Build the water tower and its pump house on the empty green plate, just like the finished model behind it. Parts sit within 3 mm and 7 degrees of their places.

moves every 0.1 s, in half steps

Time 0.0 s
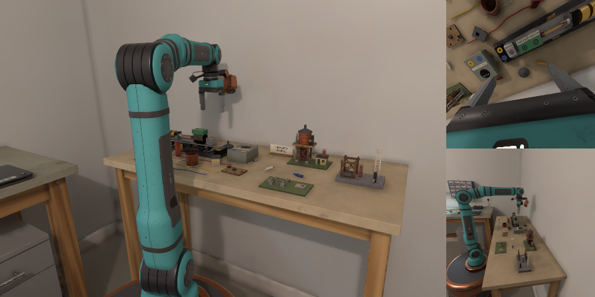C516 R486552572500600500430500571110

R499498498
R498504485503504497500
R494516466506512493500
R491528444511522488500
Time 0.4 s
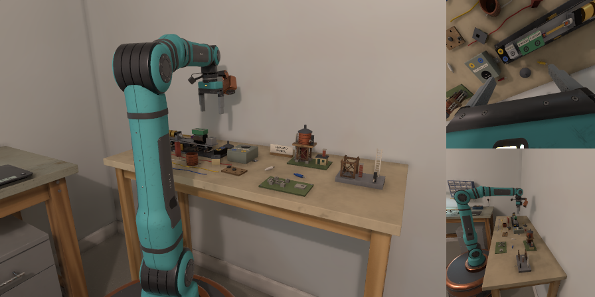C516 R485554569502600502432500574110

R488534431515532483497
R489536429517536480500
R490536432516538477485
R494534435514536477500
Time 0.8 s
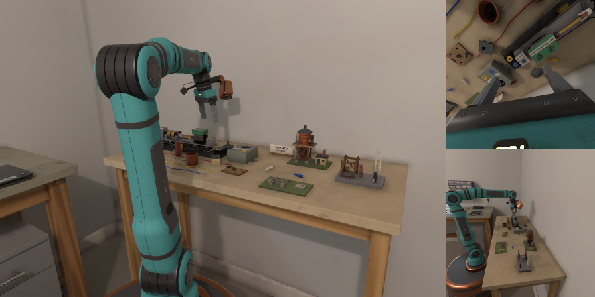C516 R484560557515598509449500586092

R495534437512538476487
R495534439512536476500
R495534439511538474487
R495536439509536473500
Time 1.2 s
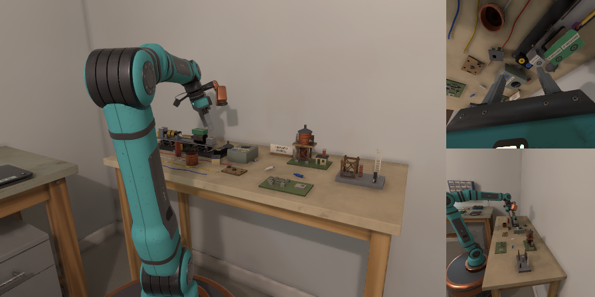C516 R483567547531594510470500595066

R497540439507538473490
R499544438504538474500
R501550438504538474500
R502554443502534476500
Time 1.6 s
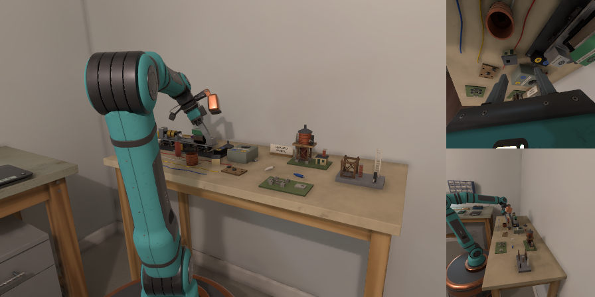C516 R483574537547588505491499600056

R505556454501528480500
R510548469499520485500
R510536484500512492500
R508520492499506496500
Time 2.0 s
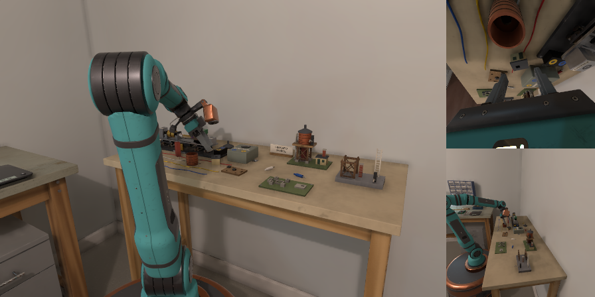C516 R485583532555584499503499600056

hold
R500502498
hold
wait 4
R497496497
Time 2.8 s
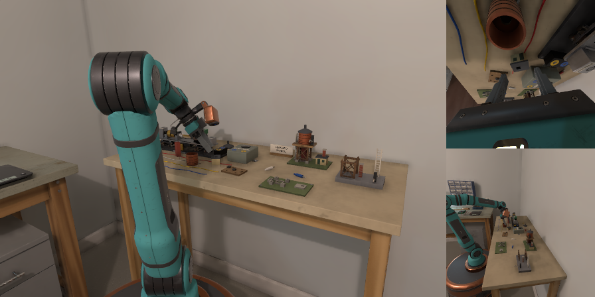C516 R485583532555583498503500600056

hold
hold
hold
R500500498
R507514498
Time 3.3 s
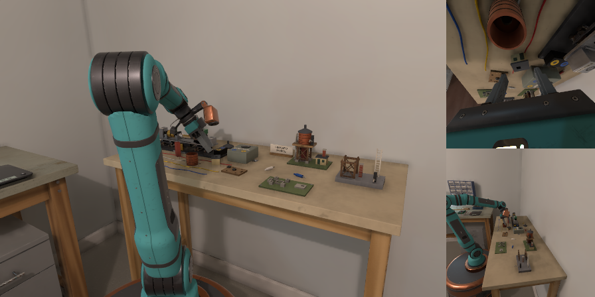C516 R485583532555583498503500600056

R515530498
R523542499
R525544498
R525540498
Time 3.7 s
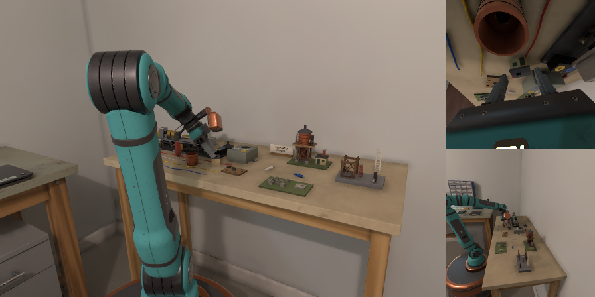C516 R489590532555583498503500600056

R521532497500500500500
R513520497
hold
hold
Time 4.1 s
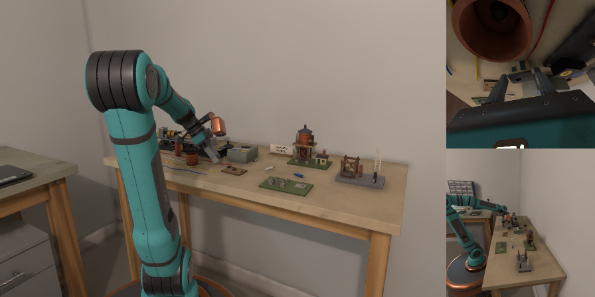C516 R491594531555584498503500600056

R498498500500500500460
R498498500500500500460
R498498500500500500460
R499498498500500500490
R499498498500500500490
R500498498500500500490
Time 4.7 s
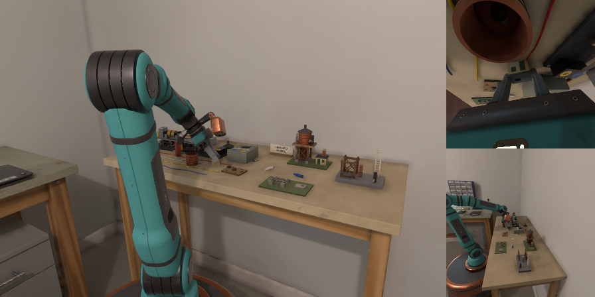C516 R491594531555584498503500600041

hold
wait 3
R504482493500498500500
R514468485500494500500
R536460462500486500500
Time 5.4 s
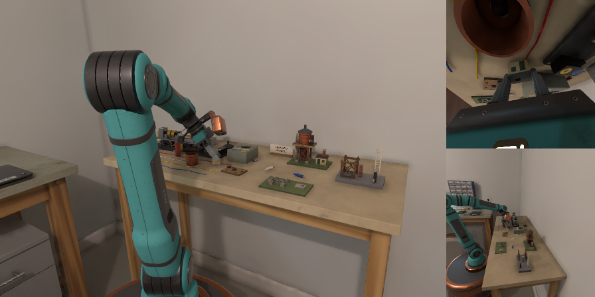C516 R492592531555584498502500600041

R560464441500480500500
R577472424500472498500
R584476418502468499500
R581482421500466498500
